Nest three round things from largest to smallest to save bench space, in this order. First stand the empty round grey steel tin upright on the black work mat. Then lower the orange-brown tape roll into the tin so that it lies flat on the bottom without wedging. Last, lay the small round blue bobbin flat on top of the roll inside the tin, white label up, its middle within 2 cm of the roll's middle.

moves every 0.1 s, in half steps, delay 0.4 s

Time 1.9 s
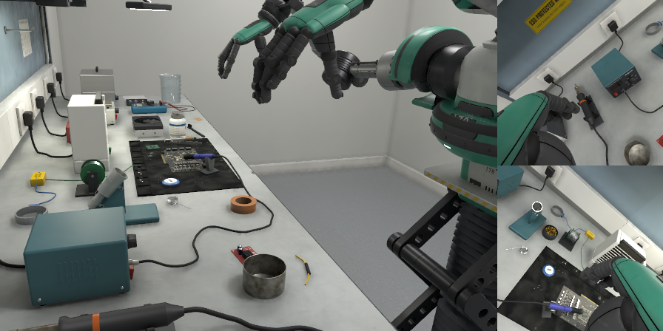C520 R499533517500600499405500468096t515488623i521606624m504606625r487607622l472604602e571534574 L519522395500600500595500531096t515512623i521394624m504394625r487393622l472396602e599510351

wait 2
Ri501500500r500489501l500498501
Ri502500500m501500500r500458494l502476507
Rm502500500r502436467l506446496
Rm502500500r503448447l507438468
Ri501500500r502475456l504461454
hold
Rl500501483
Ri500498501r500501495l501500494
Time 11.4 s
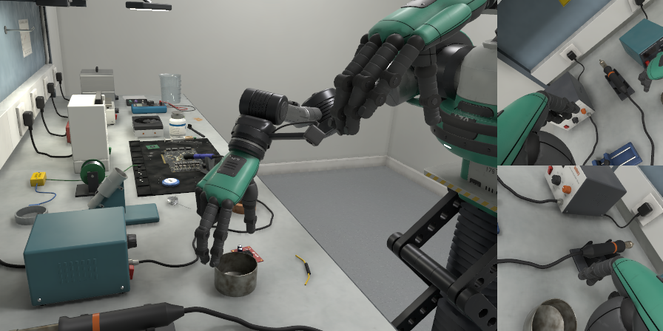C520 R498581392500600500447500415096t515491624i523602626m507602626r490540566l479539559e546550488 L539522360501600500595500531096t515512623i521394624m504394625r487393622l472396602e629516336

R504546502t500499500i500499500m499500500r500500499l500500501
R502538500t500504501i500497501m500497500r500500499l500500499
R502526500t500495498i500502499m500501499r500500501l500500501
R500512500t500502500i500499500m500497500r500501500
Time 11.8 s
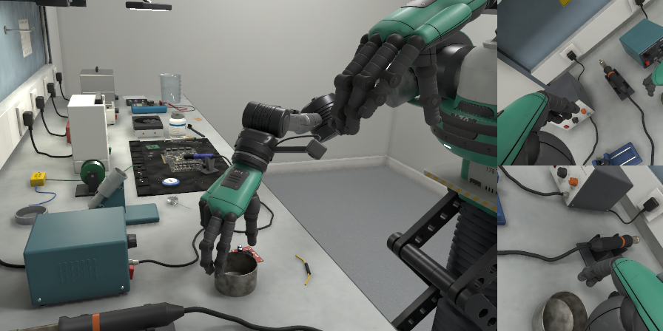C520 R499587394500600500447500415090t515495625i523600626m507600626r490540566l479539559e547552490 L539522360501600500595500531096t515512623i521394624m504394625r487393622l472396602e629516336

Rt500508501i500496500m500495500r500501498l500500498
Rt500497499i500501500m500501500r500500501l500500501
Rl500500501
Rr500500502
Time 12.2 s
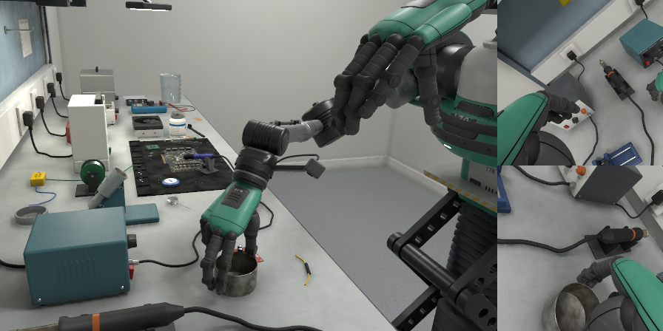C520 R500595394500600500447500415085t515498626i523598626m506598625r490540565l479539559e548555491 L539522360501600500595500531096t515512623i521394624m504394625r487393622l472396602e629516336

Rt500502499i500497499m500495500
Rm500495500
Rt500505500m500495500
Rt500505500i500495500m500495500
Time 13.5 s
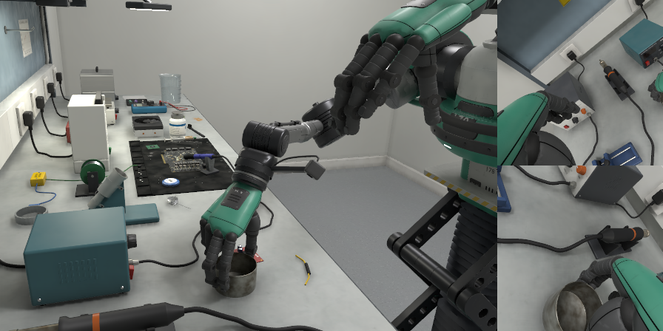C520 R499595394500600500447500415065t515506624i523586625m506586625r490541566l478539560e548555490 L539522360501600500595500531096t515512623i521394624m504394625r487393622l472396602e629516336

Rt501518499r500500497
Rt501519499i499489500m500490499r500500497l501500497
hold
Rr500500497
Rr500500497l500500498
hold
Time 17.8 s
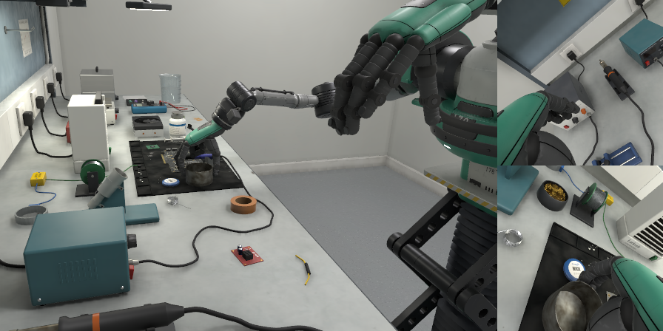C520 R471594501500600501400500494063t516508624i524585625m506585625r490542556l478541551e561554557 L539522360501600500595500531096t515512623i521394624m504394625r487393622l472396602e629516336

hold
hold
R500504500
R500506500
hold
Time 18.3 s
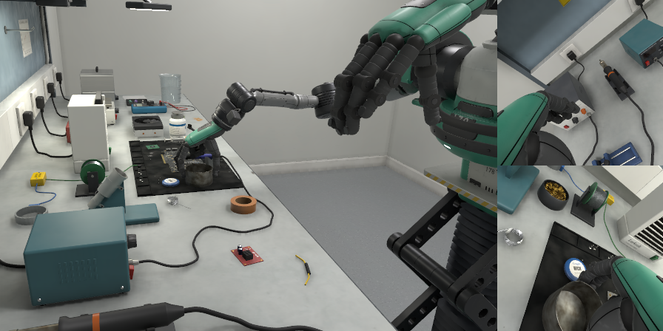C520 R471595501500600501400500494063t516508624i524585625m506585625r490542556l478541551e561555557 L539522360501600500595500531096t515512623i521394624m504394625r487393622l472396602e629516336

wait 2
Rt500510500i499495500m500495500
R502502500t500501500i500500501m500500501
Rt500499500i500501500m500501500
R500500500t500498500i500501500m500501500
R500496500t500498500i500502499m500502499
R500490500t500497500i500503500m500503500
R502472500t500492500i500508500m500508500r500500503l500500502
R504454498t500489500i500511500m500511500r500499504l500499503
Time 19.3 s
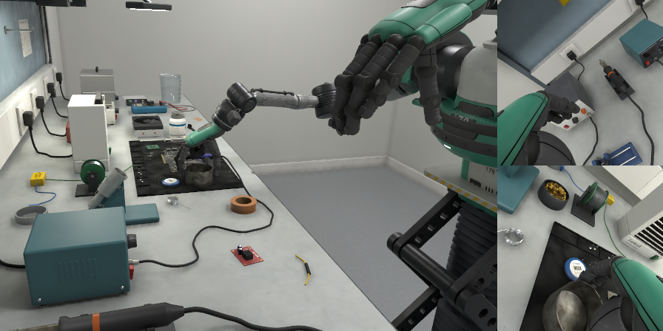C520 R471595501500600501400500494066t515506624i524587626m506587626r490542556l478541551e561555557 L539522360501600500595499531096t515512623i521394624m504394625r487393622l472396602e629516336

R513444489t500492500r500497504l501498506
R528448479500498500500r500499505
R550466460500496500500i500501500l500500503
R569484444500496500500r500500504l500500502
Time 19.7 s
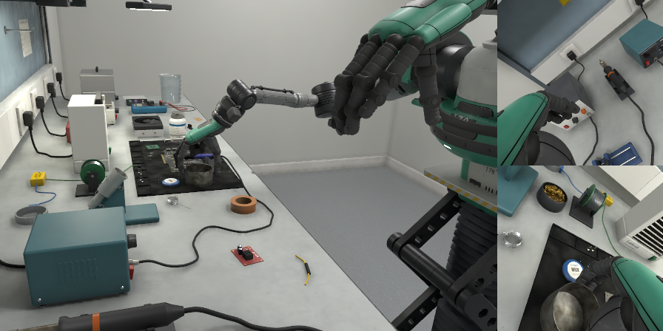C520 R472591501500600501400500494077t515500624i524593626m506592626r490542558l478541552e561554557 L539522360501600500595500531096t515512623i521394624m504394625r487393622l472396602e629516336

R585498434500496500500r500500502l500500502e508504505
R589502430498494500500r500500502
R589504430498494498500r500500502
R589506428500494498500
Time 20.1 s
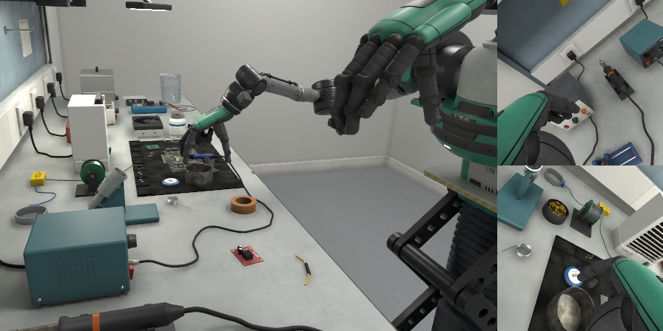C520 R479583495500600501400500493090t515494624i524600625m506599625r490541563l478540557e560552558 L539522360501600500595500531096t515512623i521394624m504394625r487393622l472396602e629516336

R587508430500494498500
R580512435
R563522450500496500500
R543530466
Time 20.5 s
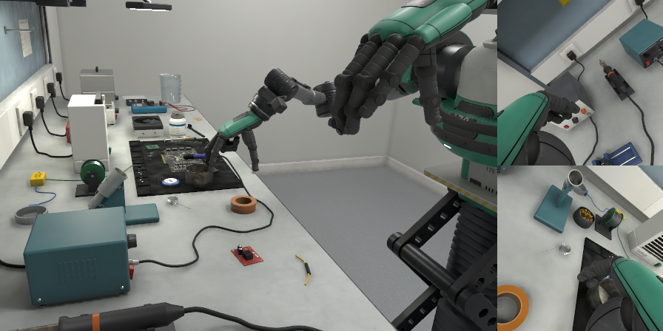C520 R497583481500600500401500489090t515494624i524599625m506599625r490540566l478539559e562554558 L539522360501600500595500531096t515512623i521394624m504394625r487393622l472396602e629516336

R524532484
R509528495
R500516500
hold
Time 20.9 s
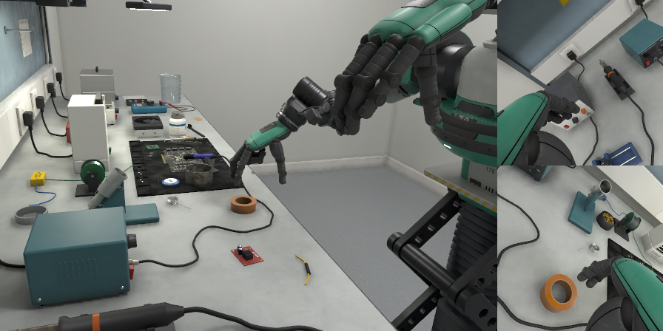C520 R512587469499600500401499486090t515494624i524599625m506599625r490540566l478539559e561560552 L539522360501600500595500531096t515512623i521394624m504394625r487393622l472396602e629516336

hold
hold
Rt507491498
Rt506485496
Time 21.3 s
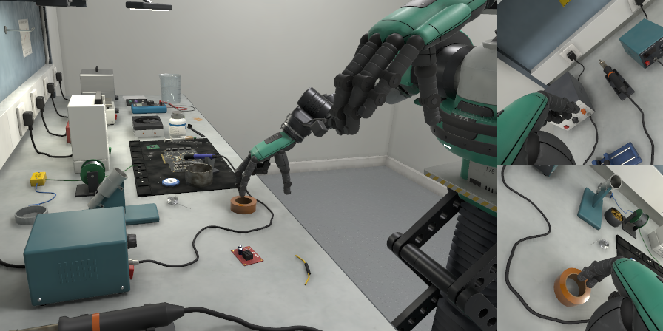C520 R513591468500600500401500486090t515494624i524599625m506599625r490540566l478539559e562562552 L539522360501600500595500531096t515512623i521394624m504394625r487393622l472396602e629516336

Rt506485495
Rt507487494
Rt506489494
Rt504491495
Rt501493496
Rt502496497
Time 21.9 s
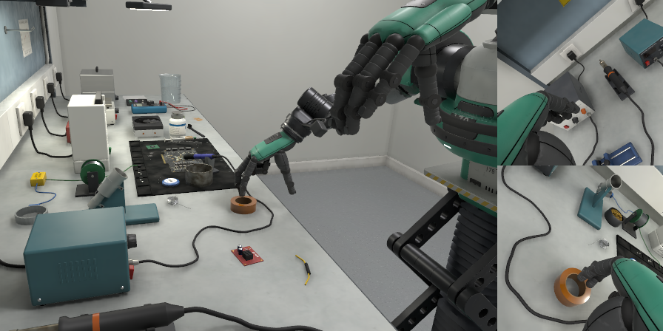C520 R513591468500600500401500486096t522480620i524599625m506599625r490540566l478539559e562562552 L539522360501600500595500531096t515512623i521394624m504394625r487393622l472396602e629516336

Rt505497498
Rt506499499
hold
Rt506498498
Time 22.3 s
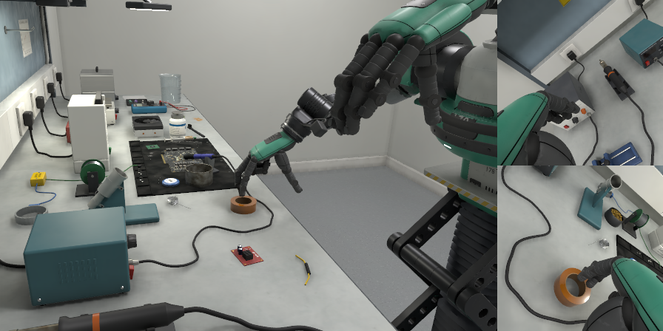C520 R513591468500600500401500486096t527470615i524599625m506599625r490540566l478539559e562562552 L539522360501600500595500531096t515512623i521394624m504394625r487393622l472396602e629516336

Rt507498497
R500502498t513498496
R502506498t512498496
R502512498500500498500t509500497
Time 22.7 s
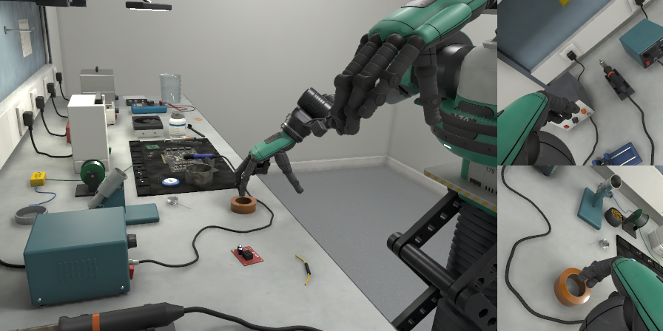C520 R513591468500600500401500486096t533470614i524599625m506599625r490540566l478539559e562562552 L539522360501600500595500531096t515512623i521394624m504394625r487393622l472396602e629516336

R502520498t511499495
R502524498t510498495
R502524498t507500497
R500520500t507500497
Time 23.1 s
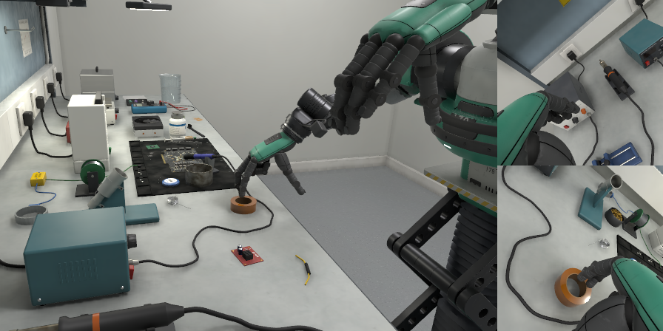C520 R513592468500600500401500486096t547470611i524599625m506599625r490540566l478539559e562562552 L539522360501600500595500531096t515512623i521394624m504394625r487393622l472396602e629516336

R500518500t509500496
R500512500t508501496
Rt510500494
hold
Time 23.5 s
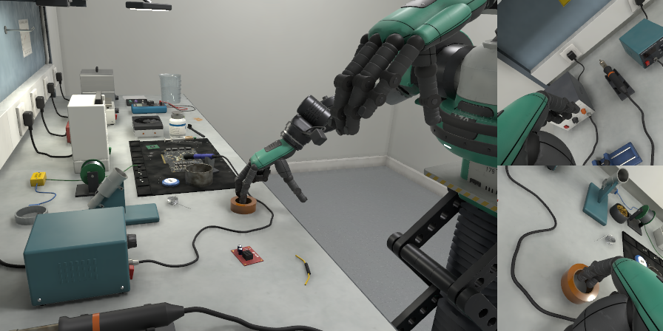C520 R514596468501600500401501486096t557469607i524599625m506599625r490540566l478539559e563563552 L539522360501600500595500531096t515512623i521394624m504394625r487393622l472396602e629516336

hold
Rm498488500
Rm497488500
Rm498489500
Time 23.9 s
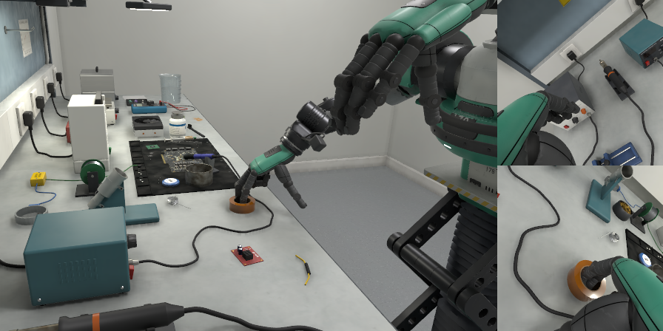C520 R514598468501600500401501486096t569470601i524599625m506599625r490540566l478539559e564564552 L539522360501600500595500531096t515512623i521394624m504394625r487393622l472396602e629516336

Rm499491500
Rm500491500
Rm499491500
Rm499490500
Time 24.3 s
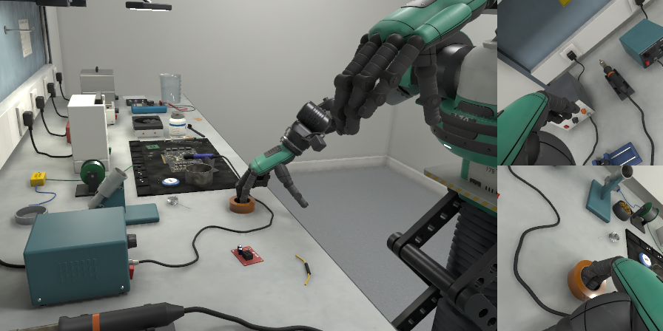C520 R514598467501600500401501486096t572470600i524599625m504589625r490540566l478539559e564564552 L539522360501600500595500531096t515512623i521394624m504394625r487393622l472396602e629516336

Rm499490499
Rm499489498
Rm499488497
Rm499488497
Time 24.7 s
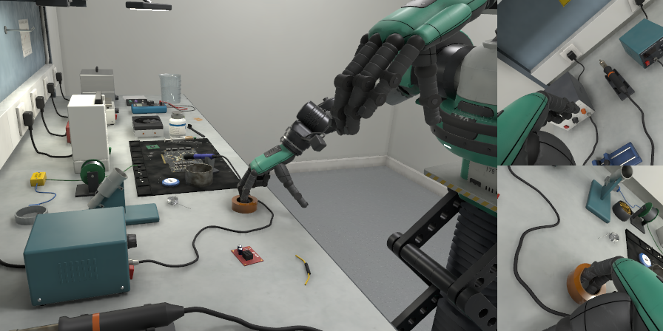C520 R514598467500600500401500486096t572470600i523597626m504583626r490540566l478539559e564564552 L539522360501600500595500531096t515512623i521394624m504394625r487393622l472396602e629516336

Rm500489497
Rm500489497
Rm500490498
Rm500491498
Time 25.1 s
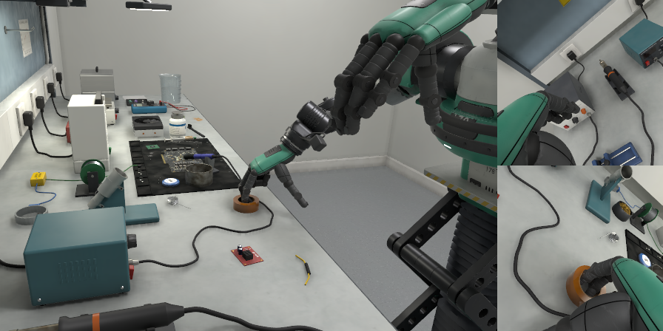C520 R514598467500600500401500486096t572470600i522594626m504578626r490540566l478539559e564564552 L539522360501600500595500531096t515512623i521394624m504394625r487393622l472396602e629516336

R500494500
R500486500m499492498
R498468500e488486501
R498452502m499493498
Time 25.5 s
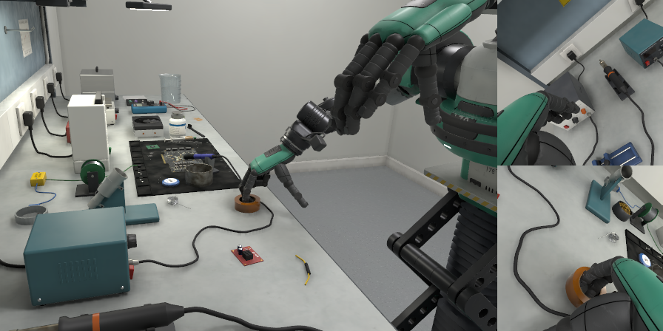C520 R514598467500600500401500486096t572470600i521592627m504575625r490540566l478539559e564564552 L539522360501600500595500531096t515512623i521394624m504394625r487393622l472396602e629516336

R493444505500504500500
R487450511500512500500
R476462518500522500500
R467478527500532500500
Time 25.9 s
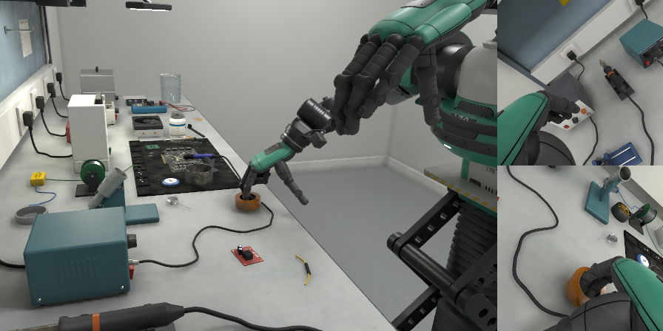C520 R514596467500600500401500486096t572470600i521592627m504575625r490540566l478539559e563563552 L539522360501600500595500531096t515512623i521394624m504394625r487393622l472396602e629516336

R461488530500536500500
R459492534500538500500
R457492534500540500500
R457492534500540502500
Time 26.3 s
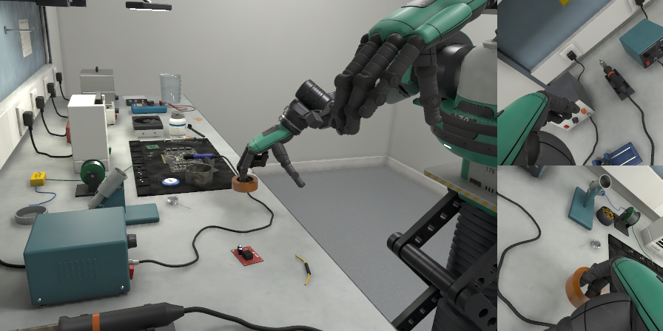C520 R511586470500600500400500494096t572470600i521592627m504575625r490540566l478539559e560560551 L539522360501600500595500531096t515512623i521394624m504394625r487393622l472396602e629516336

R457494534500540502500
R457494534502540500500
R457492534502540500500
R459490534502540500500
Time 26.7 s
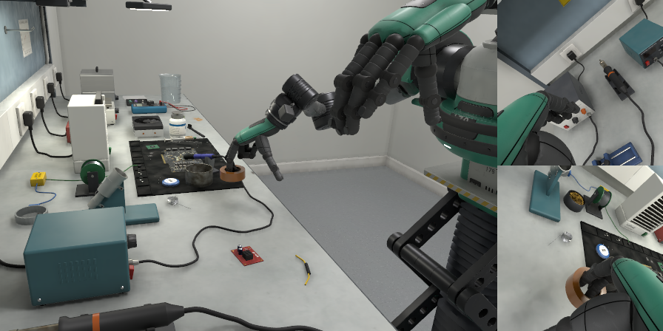C520 R502584476501600500402501520096t572470600i521592627m504575625r490540566l478539559e558561548 L539522360501600500595500531096t515512623i521394624m504394625r487393622l472396602e629516336

R459492534500540500500
R459492534500540500500e482488478
R459492532500538502500e480482482
R459492532502536502500m499494499e477468490
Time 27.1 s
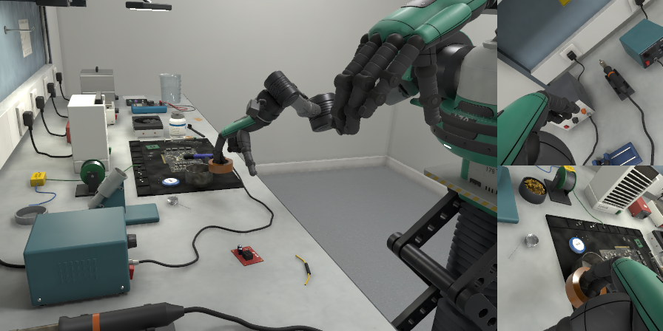C520 R493583483501600500412501547096t572470600i521592627m504575625r490540566l478539559e555561543 L539522360501600500595500531096t515512623i521394624m504394625r487393622l472396602e629516336

R465496527502530500500e476464494
R476496520500522500500e482470498
R489498511500514502500m500493498e492484499
R495498506500506502500
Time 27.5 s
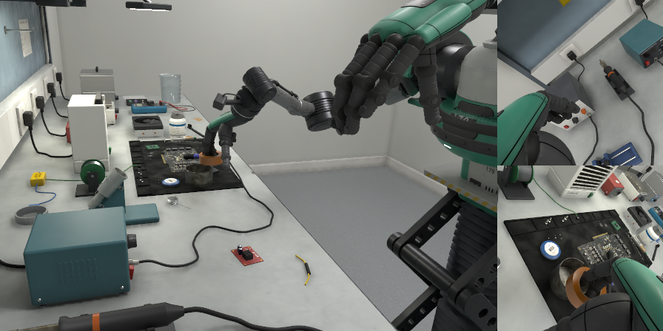C520 R485581490501600499428501569096t572470600i521592627m504575625r490540566l478539559e551558539 L539522360501600500595500531096t515512623i521394624m504394625r487393622l472396602e629516336

hold
hold
hold
R498504498501500506500i503507499
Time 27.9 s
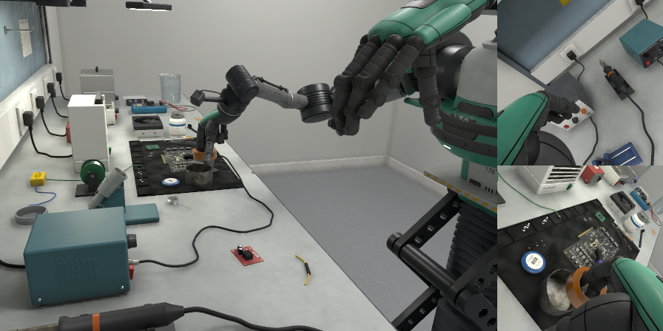C520 R479581494500600500440500580096t572470600i521592627m503575625r490540566l478539559e548553538 L539522360501600500595499531096t515512623i521394624m504394625r487393622l472396602e629516336

R496510496503500514500m499494499
R495516493506500527500
R493520491507500533500
R493522489507500533500
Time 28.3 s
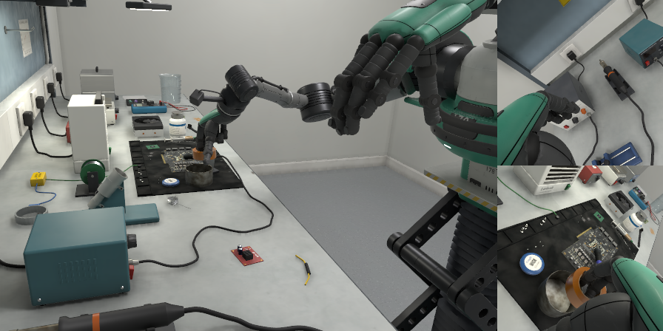C520 R479581494500600500441500581096t572470600i521592627m504575625r490540566l478539559e548553538 L539522360501600500595500531096t515512623i521394624m504394625r487393622l472396602e629516336

R495524489506500527500
R497520494502498516500
R500516498
R504512500498500496500
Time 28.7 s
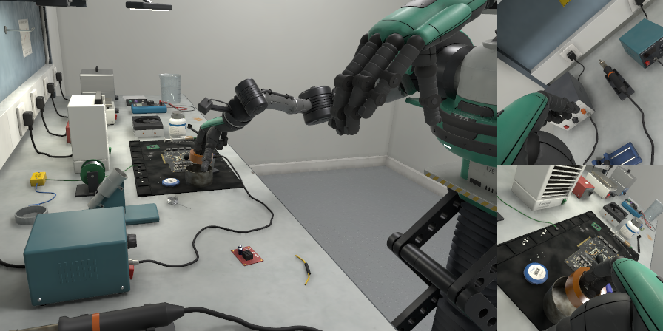C520 R477584493482598503442486580096t572470600i521592627m504575626r490540566l478539559e550555539 L539522360501600500595500531096t515512623i521394624m504394625r487393622l472396602e629516336

R506510501497502490500
R502506500496500482500
R498504500496500476500
R496506500494500473500
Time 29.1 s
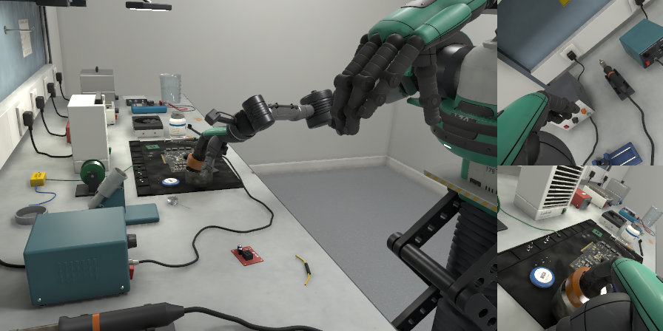C520 R477589492473596505443480580096t572470600i521592627m504575626r490540566l478539559e552558540 L539522360501600500595500531096t515512623i521394624m504394625r487393622l472396602e629516336

R496508500494500475500
R496512500496500482500
R498518502499500490500
R500524502500500496500
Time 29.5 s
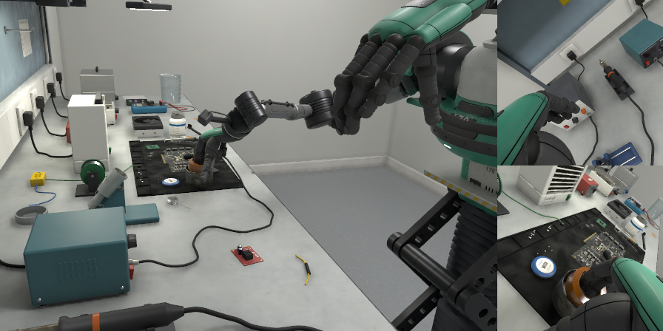C520 R477590492488599502441491581096t572470600i521592627m504575626r490540566l478539559e550557537 L539522360501600500595500531096t515512623i521394624m504394625r487393622l472396602e629516336

R500524502
R500520500
R500514500e500498502
R500508500
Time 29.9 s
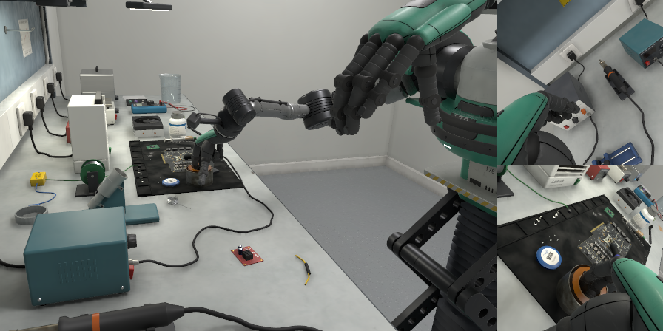C520 R477594492497600500441498581096t572470600i521592627m504575626r490540566l478539559e550557535 L539522360501600500595500531096t515512623i521394624m504394625r487393622l472396602e629516336

hold
hold
Ri502506499m500495499
R500500498i501502500m500498500
